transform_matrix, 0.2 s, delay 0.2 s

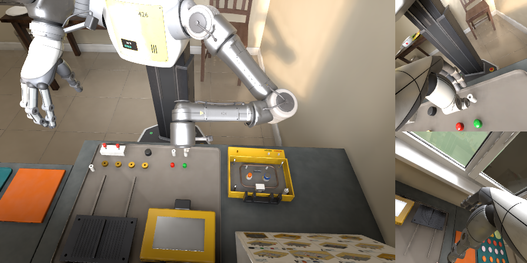R 561 38 442, 0 0 -100, 100 0 0, 104, tips 9 -10 133, 25 112 135, 7 113 135, -11 113 131. L 341 248 73, 0 0 -100, 88 48 0, 25, tips 15 -30 134, 25 -71 136, 7 -71 135, -11 -44 71. Base. Camera 856 467 836, -61 -20 -77, -30 95 0
right matrix: 0.000 1.000 -0.002 0.561 1.000 0.000 -0.003 0.038 -0.003 -0.002 -1.000 0.442; gripper: 0.104; thumb: 0.009 -0.010 0.133; index: 0.025 0.112 0.135; middle: 0.007 0.113 0.135; ring: -0.011 0.113 0.131
left matrix: -0.478 0.878 0.001 0.341 0.878 0.478 -0.002 0.248 -0.002 0.000 -1.000 0.073; gripper: 0.025; thumb: 0.015 -0.030 0.134; index: 0.025 -0.071 0.136; middle: 0.007 -0.071 0.135; ring: -0.011 -0.044 0.071
base: 0.000 0.000 0.000

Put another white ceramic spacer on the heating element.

right matrix: 0.000 1.000 -0.003 0.561 1.000 0.000 -0.003 0.038 -0.003 -0.003 -1.000 0.442
left matrix: -0.478 0.878 0.001 0.341 0.878 0.478 -0.002 0.247 -0.003 0.000 -1.000 0.057; thumb: 0.016 -0.031 0.134; ring: -0.011 -0.044 0.070
